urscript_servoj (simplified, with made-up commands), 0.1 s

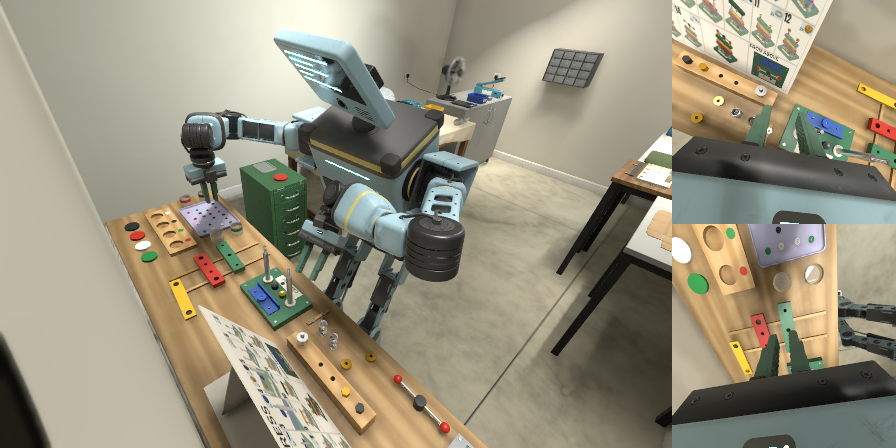R joints 109 68 -74 118 95 -103 -34, 416 -342 221, -1 -1 -100, -99 10 1, 15. L joints 123 28 -101 140 -123 99 -61, 408 106 196, 64 8 -76, 12 -99 0, 35. Torso joints 444. Base. Camera 804 539 761, -62 -54 -58, -68 73 5
right: servoj([1.9060, 1.1872, -1.2850, 2.0561, 1.6640, -1.8059, -0.5912])
right: rq_move(220)
left: servoj([2.1492, 0.4858, -1.7564, 2.4429, -2.1495, 1.7285, -1.0721])
left: rq_move(174)
set_torso([0.444])
set_base([0.000, 0.000, 0.0000])

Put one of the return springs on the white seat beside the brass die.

right: servoj([1.9051, 1.1874, -1.2856, 2.0558, 1.6633, -1.8054, -0.5918])
left: servoj([2.1458, 0.5174, -1.8442, 2.4536, -2.1693, 1.7659, -0.9271])
